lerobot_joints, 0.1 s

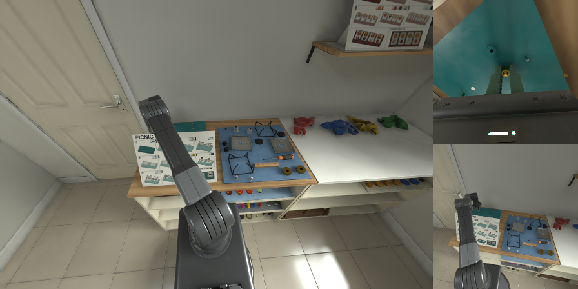R joints -27 80 23 0 77 142, 767 280 66, 1 0 -100, 90 -43 1, 13. Torso joints 536. Base. Head -6 46. Camera -86 -7 759, 69 -8 -72, -11 -99 0
{"j1.pos": -26.6, "j2.pos": 79.8, "j3.pos": 23.2, "j4.pos": -0.3, "j5.pos": 76.6, "j6.pos": 142.0, "grip.pos": 12, "t1.pos": 535.8, "forward.pos": 0.0, "left.pos": 0.0, "turn_left.pos": 0.0, "pan.pos": -6.2, "tilt.pos": 45.9}

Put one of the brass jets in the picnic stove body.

{"j1.pos": -26.6, "j2.pos": 79.6, "j3.pos": 23.6, "j4.pos": 0.0, "j5.pos": 76.3, "j6.pos": 164.5, "grip.pos": 0, "t1.pos": 535.8, "forward.pos": 0.1, "left.pos": 0.0, "turn_left.pos": 0.0, "pan.pos": -6.2, "tilt.pos": 45.9}
